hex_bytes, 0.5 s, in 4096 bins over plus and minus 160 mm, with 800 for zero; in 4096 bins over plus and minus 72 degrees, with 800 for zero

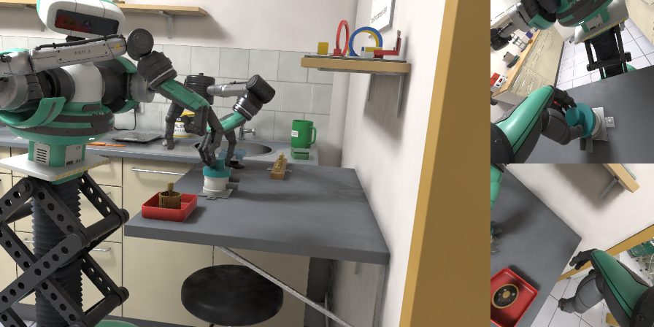R -102 167 935, 1 100 1, 100 -1 -2, 70, tips 15 4 124, 24 89 126, 6 89 125, -10 40 66, -22 39 59. L -59 254 1209, 0 100 0, 96 0 29, 36, tips 16 -22 124, 22 -73 126, 4 -74 126, -12 -67 122, -28 -68 109. Base. Camera 348, 1 21 98, 100 -6 0

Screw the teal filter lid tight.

8008008008008008004628008008008008008008008008008008008008008008007FA7F58037FE8003A28AD7F88408017F47DE8018007F080180079080080078B800800800800
